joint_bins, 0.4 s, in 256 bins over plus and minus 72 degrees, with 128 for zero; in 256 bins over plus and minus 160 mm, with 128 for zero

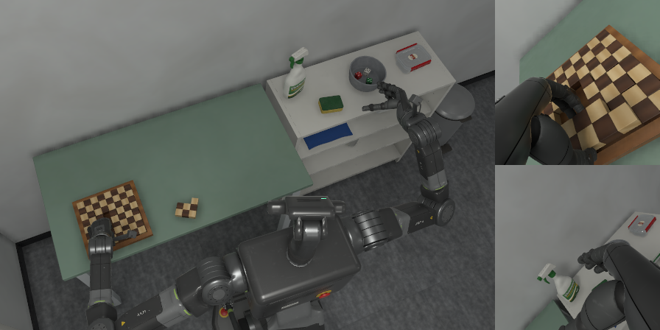R joints 7 62 44 126 -112 84 -88, 400 -421 471, 67 60 -44, 63 -77 -9, 96, tips 15 -12 123, 21 106 124, 4 106 125, -13 107 122, -28 104 102. L joints -34 71 14 101 58 -35 17, 369 517 58, 3 1 -100, -100 -7 -3, 46, tips 15 -14 124, 24 -75 125, 7 -74 125, -10 -43 56, -22 -42 51. Torso joints 358. Base. Camera -262 265 1661, 42 -17 -89, -32 -95 3

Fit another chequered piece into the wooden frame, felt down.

128 128 128 128 128 128 128 255 128 128 128 128 128 128 128 128 128 128 128 128 128 128 128 132 128 123 127 126 128 130 83 128 128 128 128 128 128 128 128 128 128 128 128 128 128 128 128 128 128 128
